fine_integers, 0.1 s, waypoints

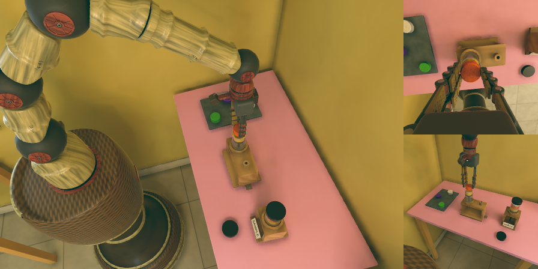R 603 -87 234, 0 0 -100, -17 -99 0, 40. Base. Camera 369 -556 1035, 11 52 -85, 93 -34 -9
60334,-8661,23429,31270,-2674,-67,4029,0,0,0

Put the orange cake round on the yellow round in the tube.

60369,-8605,21742,31251,-2515,-142,4016,12,-20,1
